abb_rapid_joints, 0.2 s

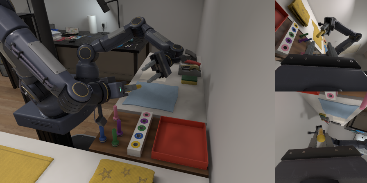R joints 25 12 -1 113 62 69 27, 445 -195 212, 40 87 -29, -88 27 -40, 26. L joints 13 59 43 72 28 73 -37, 486 -75 214, -41 -90 -14, -44 6 90, 44. Torso joints 430. Base. Camera 623 -733 529, -23 83 -51, 97 26 -1
T_ROB_R: MoveAbsJ [25.0,11.8,-1.1,112.5,61.8,69.2,26.9], vmax, fine, tool0;
T_ROB_R: g_MoveTo 26.3;
T_ROB_L: MoveAbsJ [12.6,59.1,43.2,72.3,27.8,73.3,-37.5], vmax, fine, tool0;
T_ROB_L: g_MoveTo 43.8;
Set_torso [429.8];
Set_base [0.0,0.0,0.0];

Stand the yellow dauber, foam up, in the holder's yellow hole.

T_ROB_R: MoveAbsJ [22.3,10.3,-2.1,108.0,51.5,66.1,36.7], vmax, fine, tool0;
T_ROB_R: g_MoveTo 0.4;
T_ROB_L: MoveAbsJ [10.4,56.0,40.5,71.1,23.9,74.2,-34.7], vmax, fine, tool0;
Set_base [-0.1,-0.1,0.0];
